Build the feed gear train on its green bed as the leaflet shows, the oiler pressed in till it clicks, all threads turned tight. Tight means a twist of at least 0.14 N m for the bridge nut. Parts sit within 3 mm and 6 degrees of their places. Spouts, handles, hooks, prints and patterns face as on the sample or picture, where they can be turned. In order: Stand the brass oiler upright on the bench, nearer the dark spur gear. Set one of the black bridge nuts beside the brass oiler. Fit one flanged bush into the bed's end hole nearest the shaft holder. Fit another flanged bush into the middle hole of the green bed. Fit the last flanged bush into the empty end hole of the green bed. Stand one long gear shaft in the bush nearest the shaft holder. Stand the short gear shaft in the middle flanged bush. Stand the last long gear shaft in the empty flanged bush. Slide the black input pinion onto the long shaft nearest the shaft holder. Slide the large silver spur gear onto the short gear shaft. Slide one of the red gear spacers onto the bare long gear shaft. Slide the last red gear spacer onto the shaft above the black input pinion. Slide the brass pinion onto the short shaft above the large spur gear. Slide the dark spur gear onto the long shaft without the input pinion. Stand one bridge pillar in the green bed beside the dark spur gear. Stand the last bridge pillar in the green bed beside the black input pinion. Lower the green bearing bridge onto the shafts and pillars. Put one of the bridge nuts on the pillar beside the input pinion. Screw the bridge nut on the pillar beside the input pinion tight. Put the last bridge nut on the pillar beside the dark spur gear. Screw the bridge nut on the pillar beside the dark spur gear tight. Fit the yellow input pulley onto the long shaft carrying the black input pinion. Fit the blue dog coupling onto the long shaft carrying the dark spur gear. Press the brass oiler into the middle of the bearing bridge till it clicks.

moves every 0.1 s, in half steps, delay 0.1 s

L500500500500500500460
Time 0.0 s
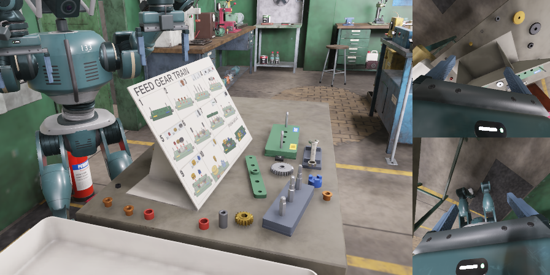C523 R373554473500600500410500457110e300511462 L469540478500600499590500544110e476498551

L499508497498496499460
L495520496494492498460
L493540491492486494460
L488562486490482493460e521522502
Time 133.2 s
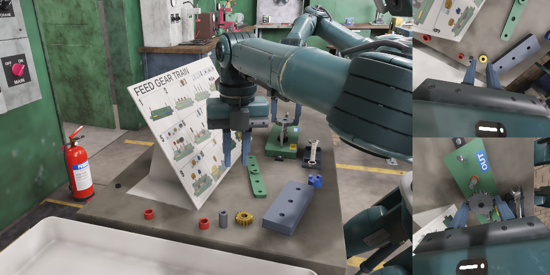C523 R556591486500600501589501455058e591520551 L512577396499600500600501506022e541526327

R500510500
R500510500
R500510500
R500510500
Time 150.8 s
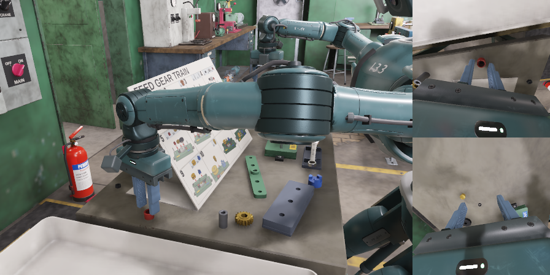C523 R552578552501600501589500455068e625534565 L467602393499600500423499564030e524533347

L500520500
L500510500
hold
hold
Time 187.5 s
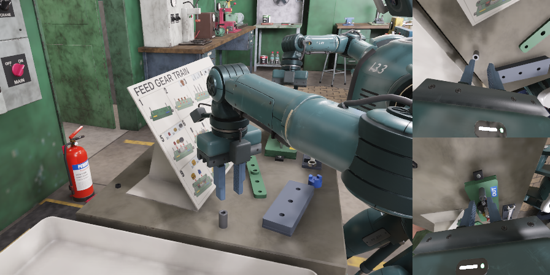C523 R563586513489595471593500464026e634543566 L507591386500600500585500553029e543538321

R494460595519534491500e514490497 L489520495500486500500
R486464599520538489500 L498512499
R481466596521540485500 L500506500
R475478580521538485500
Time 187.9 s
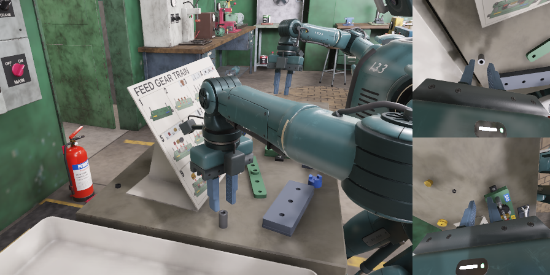C523 R561579531490598485583500444026e636541565 L505594385500600500581500558029e543539321

R474488561519534486500
R483504536514530487500 L500500500
R490514518511524489500
hold
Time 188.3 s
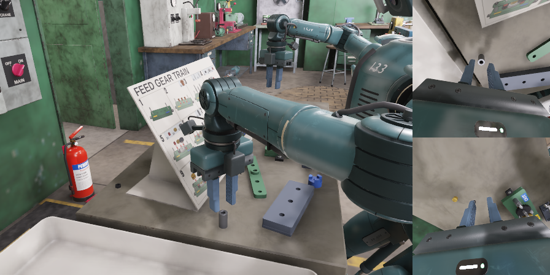C523 R557578542499600499566500424026e628537565 L505594385500600500581500558029e543539321

R500504500503504499500
hold
hold
L500514500
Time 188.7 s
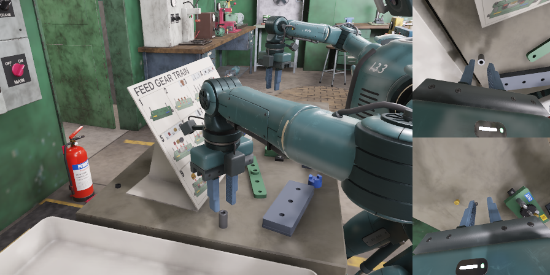C523 R557578542500600501564500423026e627537565 L505594385500600500581500558029e543539321

L500528500
L500538500e501500498
L500536500e497502503
L500524500
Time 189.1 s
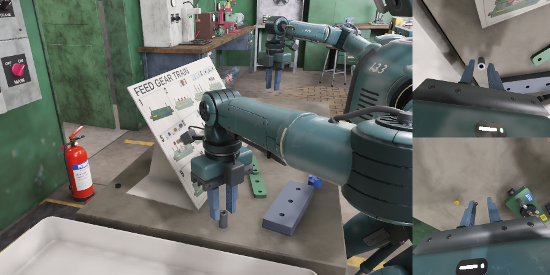C523 R557578542500600501564500423026e627537565 L505600385500600500581500558029e543540321

L501514498
R500502500
hold
hold
hold
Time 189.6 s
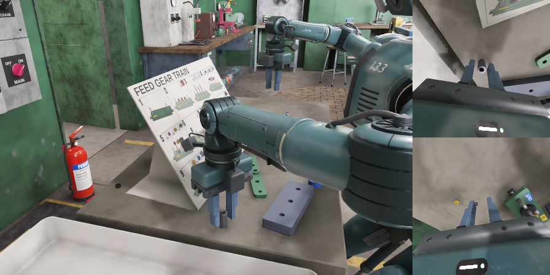C523 R557578542500600500564500423026e627537565 L505603385500600500581500558029e543540321

L499500502500500500471
hold
hold
hold
hold
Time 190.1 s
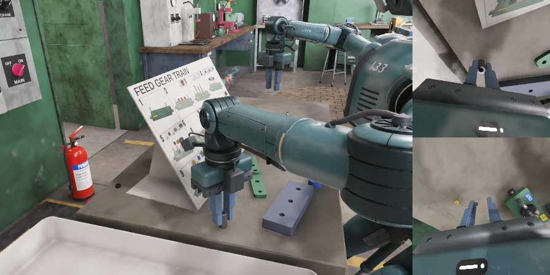C523 R557578542500600500564500423026e627537565 L505603385500600500581500558016e543540321

hold
L502494501500502500500
L504482506500506500500
L513470525499510502500
L530464552500516500500
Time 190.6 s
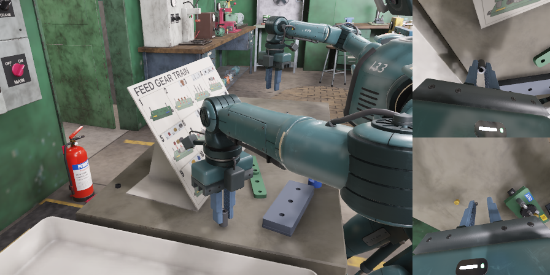C523 R557578542500600501564500423026e627537565 L506600386500600500583500556016e542539322

L544464575500522500500
L549468588500526500500e458466554
L553472596500528500500
L554476597501530498500
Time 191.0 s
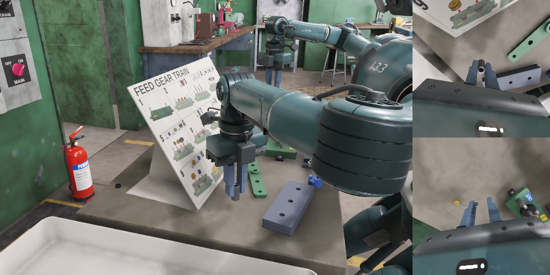C523 R557578542500600501564500423026e627537565 L515593402499600500591501541016e533533332

L554476597501534498500
L554476597500536500500
L554476597500536500500e463468593
L554476597501536498500e470468600
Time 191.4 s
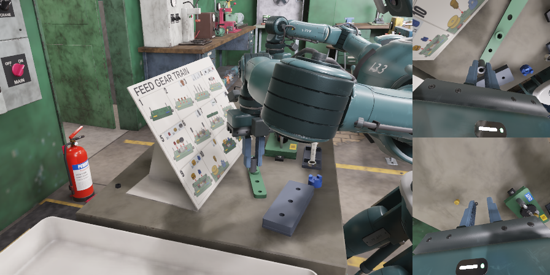C523 R557578542500600501564500423026e627537565 L526588423499600499598501518016e524527351

L553474596503534499500e479472602
L554474597502534501500e484476604
L554476597500534500500e491480607
L554478597500532500500e500482608
